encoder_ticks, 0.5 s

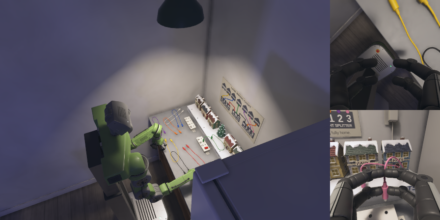R joints -5 -7 21 81 112 20 -33, 689 -217 111, 98 -19 -5, -19 -98 0, 0, tips 18 -6 131, 18 6 130, -18 10 129, -18 -11 129. L joints -2 -59 72 101 116 152 -101, 302 189 51, 0 0 -100, 77 -64 0, 25, tips 19 21 131, 18 -21 131, -18 -21 131, -18 21 131. Torso joints 686. Base. Camera 80 -814 1532, 20 67 -71, 93 -35 -7
1996,1970,2288,2973,3321,2279,1678,0,18,-6,131,18,6,130,-18,10,129,-18,-11,129,2022,1375,2870,3200,3369,3783,895,25,19,21,131,18,-21,131,-18,-21,131,-18,21,131,686,0,0,2048

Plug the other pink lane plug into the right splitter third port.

2003,1994,2239,2974,3264,2244,1753,0,18,14,115,18,-22,106,-18,-16,109,-18,16,109,2022,1375,2871,3199,3368,3783,895,25,19,21,131,18,-21,131,-18,-22,131,-18,21,131,686,0,0,2048
